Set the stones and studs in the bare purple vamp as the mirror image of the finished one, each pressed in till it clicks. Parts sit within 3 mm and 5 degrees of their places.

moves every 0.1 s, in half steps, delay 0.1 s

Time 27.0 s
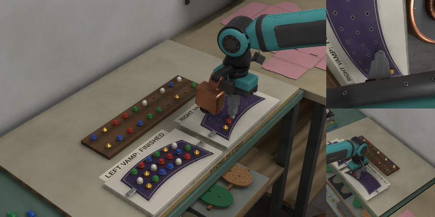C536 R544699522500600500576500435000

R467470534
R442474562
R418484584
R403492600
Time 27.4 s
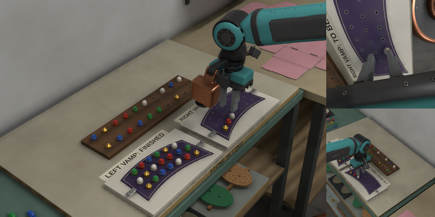C536 R541695526500600500576500435026

R396496609
R395498613
R393498612
R393502612
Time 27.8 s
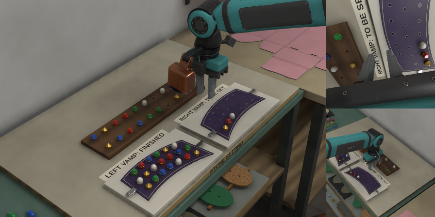C536 R525695542500600499576500435026

R396506611
R410514596
R429518577
R456516549
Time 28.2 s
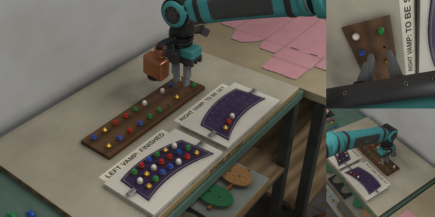C536 R509696558500600499576500435026

hold
hold
hold
hold
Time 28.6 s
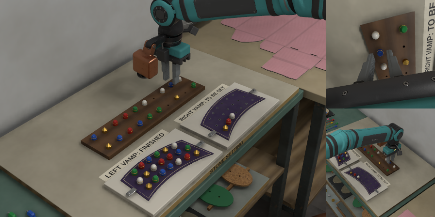C536 R503698565500600500576500435026

R502512501
R502524501
R502528501
R502520501
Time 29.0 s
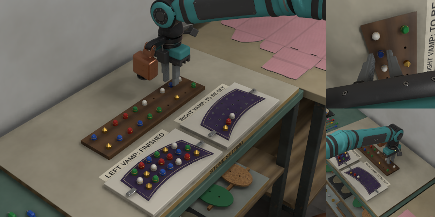C536 R503700565500600500576500435026

R502510499
hold
hold
R502498501500500500474
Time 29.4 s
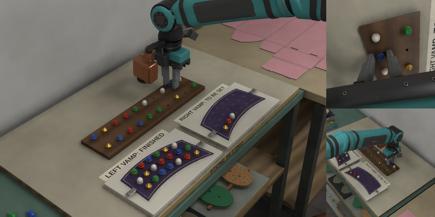C536 R503702565500600500576500435026

R502498501
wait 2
R502494499
R502478499
R505460497
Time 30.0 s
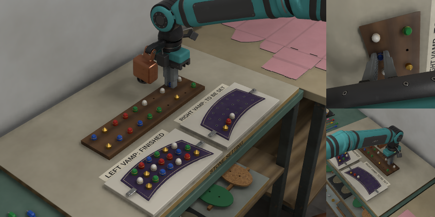C536 R503702565500600500576500435013

R519446485
R539444468
R569456444
R592472423
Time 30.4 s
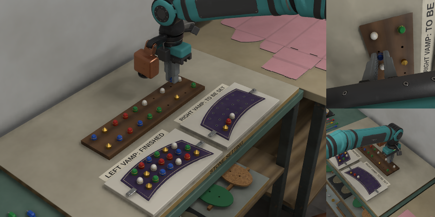C536 R505696563500600500576500435013

R611488410
R617494404
R619498402
R619498402
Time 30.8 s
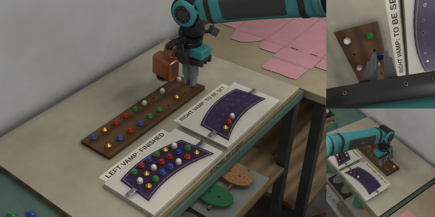C536 R522693550500600500576501435013

R619500402
R617502404
R603506414
R583510431
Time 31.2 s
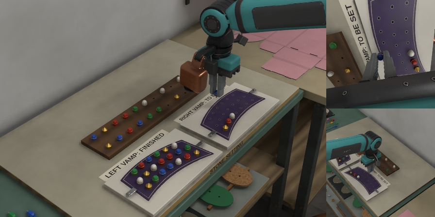C536 R537694537499600500576501435013

R555508456
hold
hold
hold
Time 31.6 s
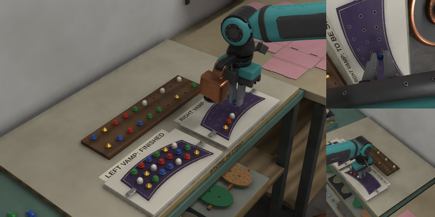C536 R548695529500600500576500435013

hold
hold
R501512496
R501524496
R501532496
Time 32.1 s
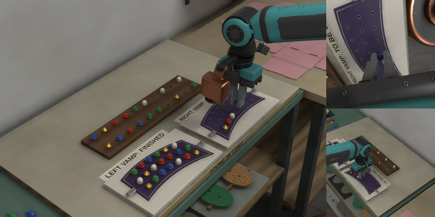C536 R548696528500600500576500435013

R501528498
R501522498
R502518499
hold
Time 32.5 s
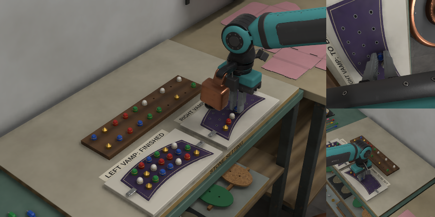C536 R548700528500600500576500435013

hold
hold
R502500499501500498510
R502500499501500498505
